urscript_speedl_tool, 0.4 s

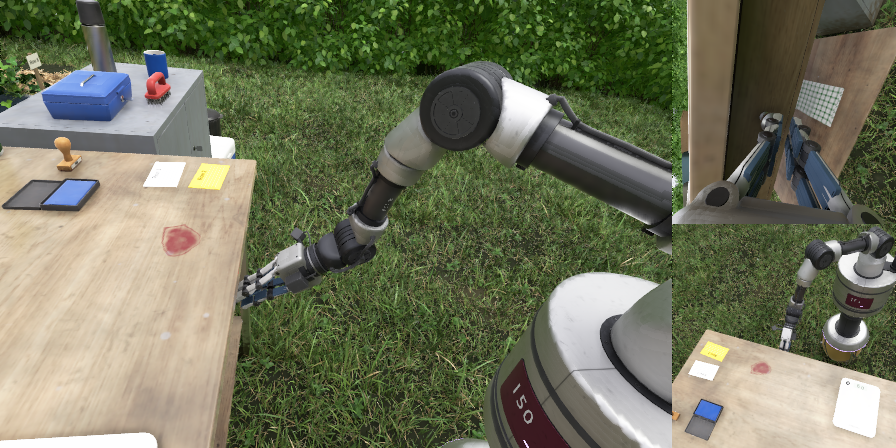R -123 579 513, -82 57 -9, 57 82 6, 12. Camera 626, 7 59 80, 99 -11 0

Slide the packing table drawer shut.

speedl(in_tool([-0.001, 0.089, -0.194, 0.01, 0.00, 0.01]), a=5)
rq_move(106)
